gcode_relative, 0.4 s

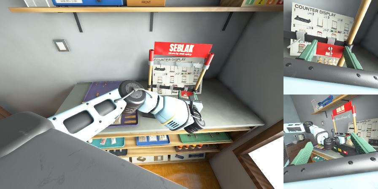R 362 -366 293, 40 90 18, 91 -40 -1, 101. L 626 -58 189, 98 17 -1, 17 -98 -1, 69. Base. Head 21 42. Camera 111 30 585, 69 26 -67, 35 -94 0

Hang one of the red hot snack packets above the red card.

T2 G91 G1 X0.0 Y-0.1 Z0.0 A0.0 B0.0 C0.5 S84.1
